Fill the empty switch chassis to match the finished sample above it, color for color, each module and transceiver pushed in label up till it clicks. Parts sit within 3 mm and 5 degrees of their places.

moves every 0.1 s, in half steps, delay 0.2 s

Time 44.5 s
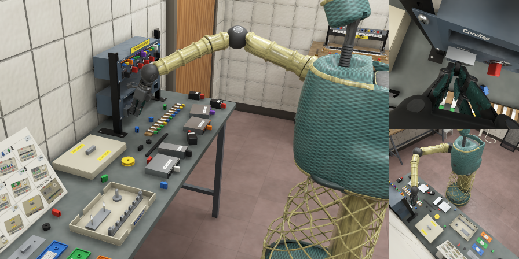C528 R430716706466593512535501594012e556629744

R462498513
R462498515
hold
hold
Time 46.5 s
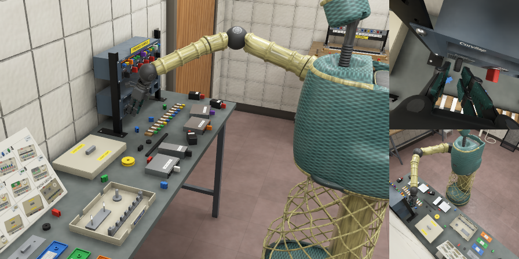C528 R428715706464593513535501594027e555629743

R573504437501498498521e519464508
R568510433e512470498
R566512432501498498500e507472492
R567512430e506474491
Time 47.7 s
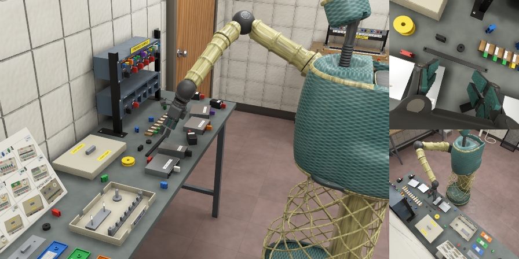C528 R472720665463592512530500595074e561610740

R551508447e492492473
R537508461500498500500
R522506477
R512502486
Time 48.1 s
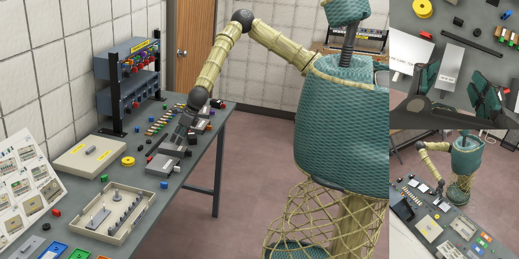C528 R487722650464592511529500596074e559607733

R505500493
hold
hold
hold
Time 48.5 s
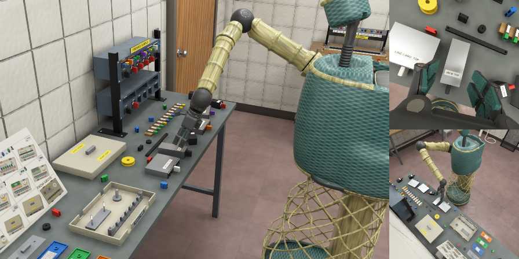C528 R489723647464592511528500596074e558606730

R501526498
R503552497498498499500e482532497
R502558496e481538499
R501544498500500500500e484528496
R503530499
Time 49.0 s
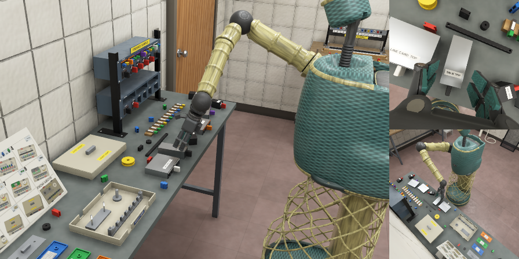C528 R489727647464593511528500596074e557609730

R503520499
R500514500
R500510500
hold
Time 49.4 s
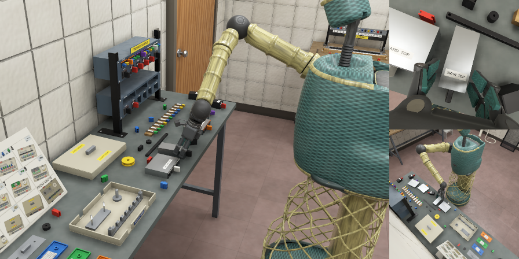C528 R490736646464593510527500596074e554613729

hold
hold
R500500500500500500460
hold
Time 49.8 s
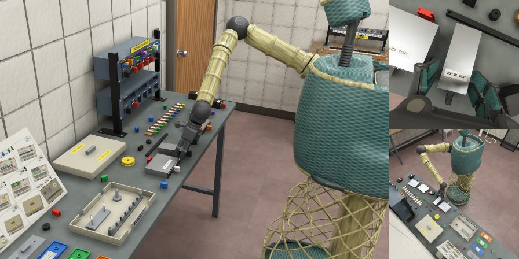C528 R489737646464593510527500596074e553614728

hold
hold
hold
hold
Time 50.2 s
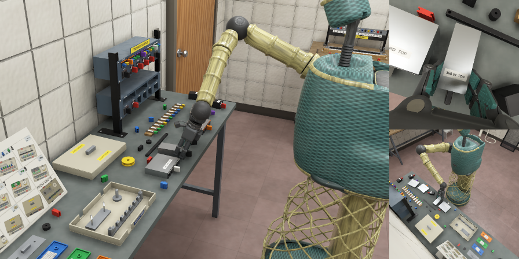C528 R489737646464593510527500596054e553614728

R498482499
R496454500e515476510
R483426506e523466513
R464412514e524464514
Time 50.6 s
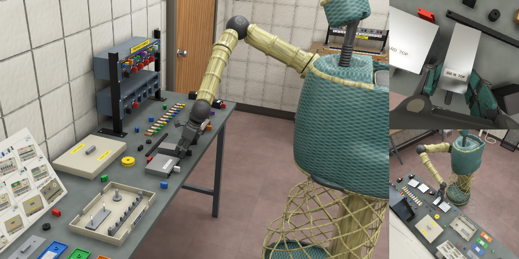C528 R489735646465593510527500596054e554614728

R453418531
R451432551
R465454570e529488546
R484474586501502503500e534496561
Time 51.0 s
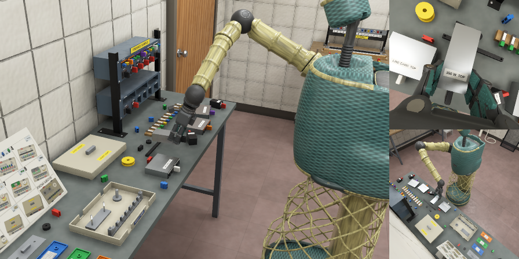C528 R481719651465593510527500596054e559607732

R497490598e540498566
R503494600499502502500e543500565
R503496598501502503500e544502563
R503496598501502503500e544502561
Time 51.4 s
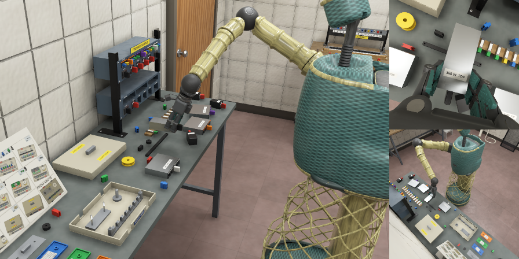C528 R478714671464593510528500596054e566606745

R505498599502502501500e545504559
R503494598502502501500e546506557
R503496598
R503496598501504503500
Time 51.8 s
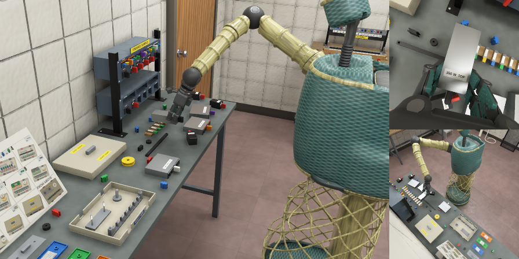C528 R479714690464593510529500596054e576607759

R503496598e548512552
R504496601502502501500e547518554
R505496605e549516550
R502496607501502503500e548514546
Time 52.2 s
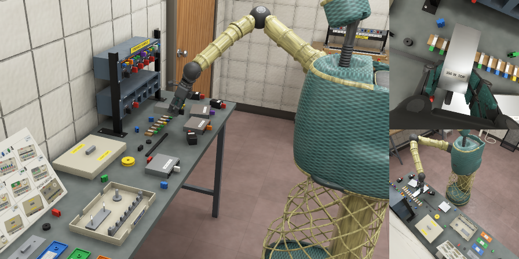C528 R479714715464593511531500595054e586609771

R503496605e547516543
R503494605502502501500e545514538
R503496605e542516534
R503496605501504503500e544520535
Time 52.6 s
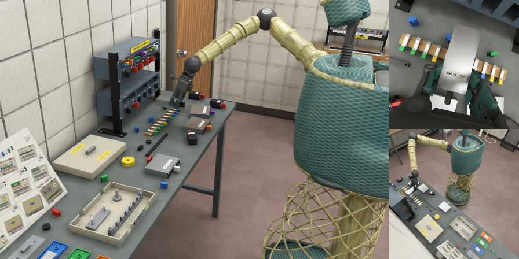C528 R480714738465593512532500595054e597613781

R504494607
R505494605
R499494599502502501500e529520525
R492496589502502501500
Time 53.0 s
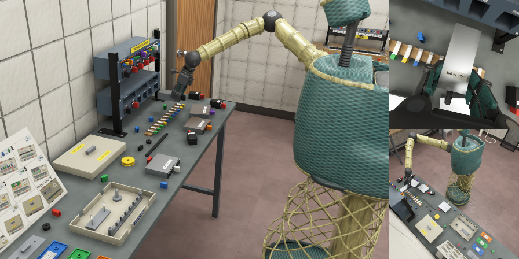C528 R480714762465593512533500594054e606617789

R487496575
R488494556501502503500
R490494535
R490494515
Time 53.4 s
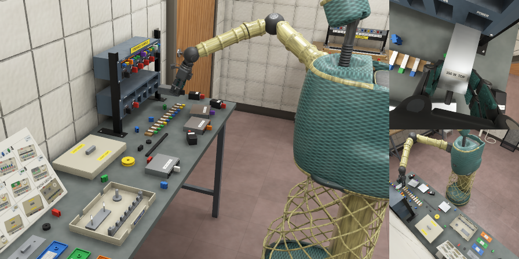C528 R478715781465593512534500594054e610621793

R492494503
R496494498
hold
hold
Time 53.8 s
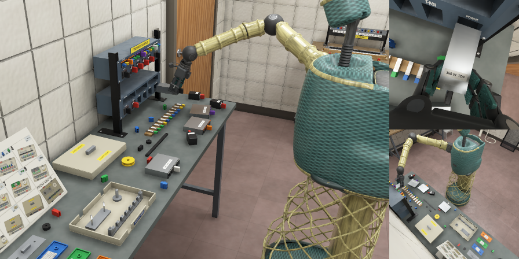C528 R477714784465593513535500594054e610622793

hold
hold
R502492496
hold
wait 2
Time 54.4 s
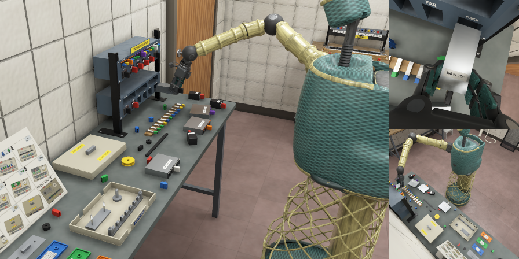C528 R477714784465593513535500594054e610622793

R491498501501500503500
R483500506e487516499
R483500506e487516499
R485498505e493504497
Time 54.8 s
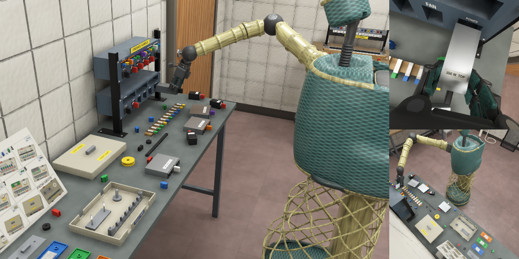C528 R476714784465593513535500594054e609622793

R486494503
R486492503
R489494500
hold
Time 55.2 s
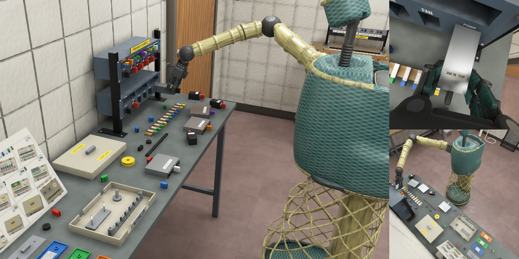C528 R472715786465593513535500594054e606624792

R501494498
R501494498501498503500
hold
R499494497
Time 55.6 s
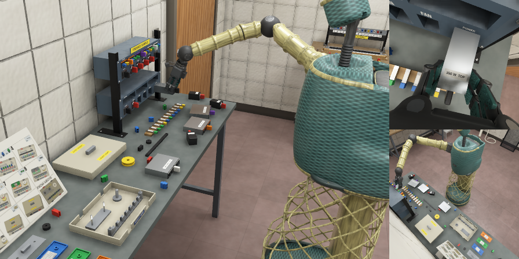C528 R471715787465593513535500594054e605625791

R483494504
R463494511
R451496515
R450496517e459520483
R455494514e465522486
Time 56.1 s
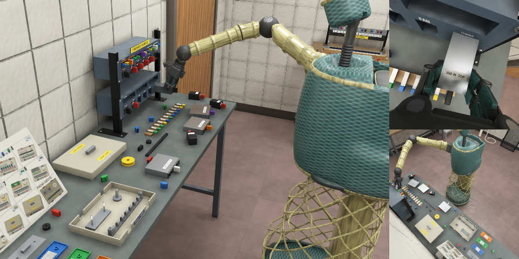C528 R467715788465593513535500594054e602626790

R461494512
R478494506
R494494500
hold
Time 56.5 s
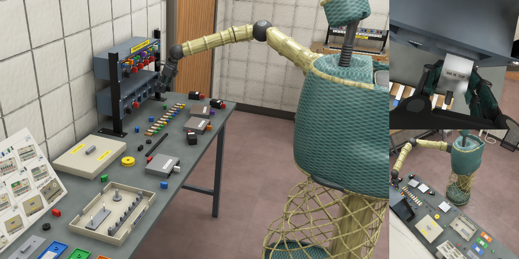C528 R457715792465593513535500594054e594630786

hold
R501498498500500500512
hold
hold
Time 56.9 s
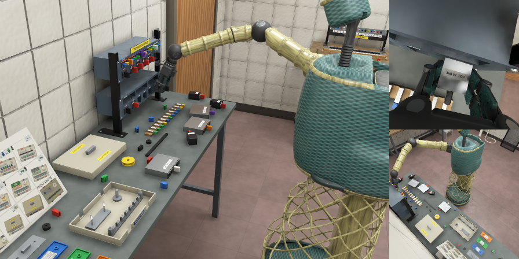C528 R456715792464593513535500594054e593630785

hold
R503500497
R518500492
R536500485
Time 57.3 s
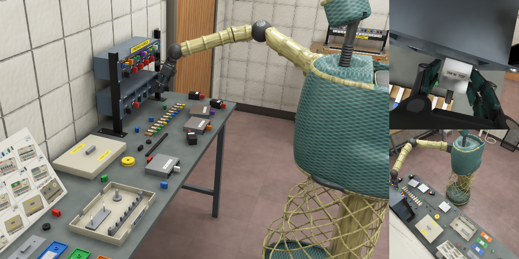C528 R456715792465593513535500594066e593630785

R553498481
R558498478e550482525
R544504483
R525508491
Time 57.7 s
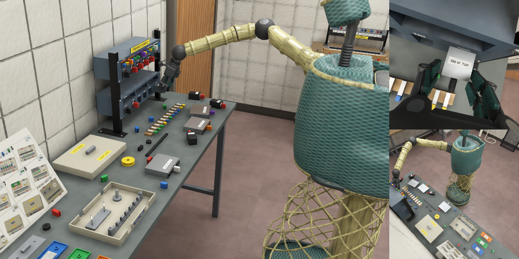C528 R463715789464592513535500594066e599627788

hold
hold
R501498498500500500460
R501500498500500500460
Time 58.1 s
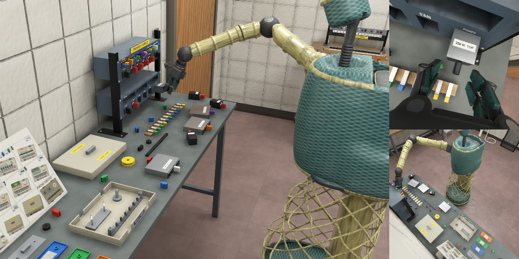C528 R469716787464592513535500594066e604625791

R500500500500500500460
R500500500500500500460
R500498500500500500476
R501498498
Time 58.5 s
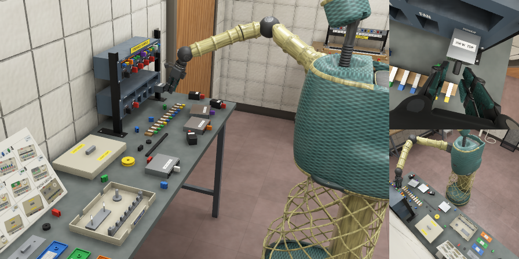C528 R470716787464593513535500594024e604625791

hold
hold
R481498505
R458498513
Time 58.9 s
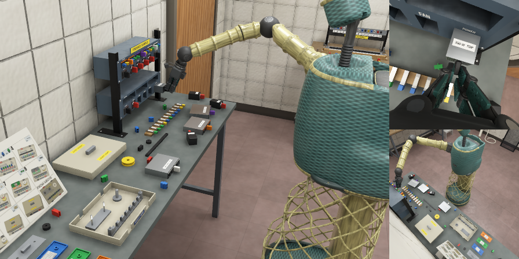C528 R470716787464593513535500594012e604625791

R443498518e458520481
R443498518e458524481
R450498517
R461496512
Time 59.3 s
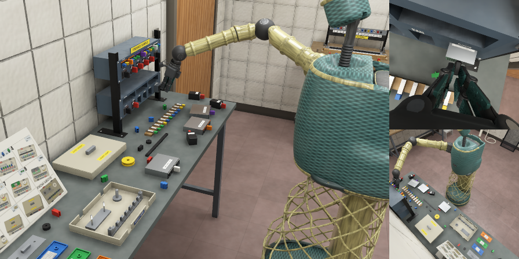C528 R461716790466593512535500594012e597628788

R466496510
R462496513
R462498513
R468500509
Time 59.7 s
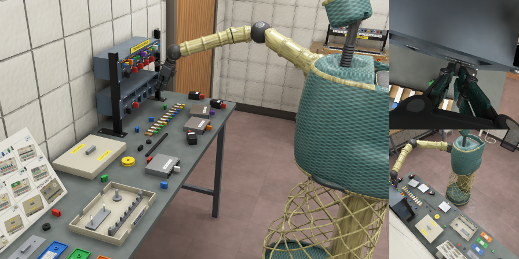C528 R456716792467593512535500594012e591632784

hold
hold
R487500501
R502500496e524490514
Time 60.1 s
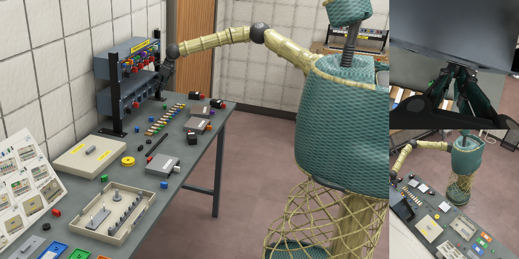C528 R455716793468594512535500594012e589632783

R505500493e523492513
R504500495e511502509
hold
R504498495
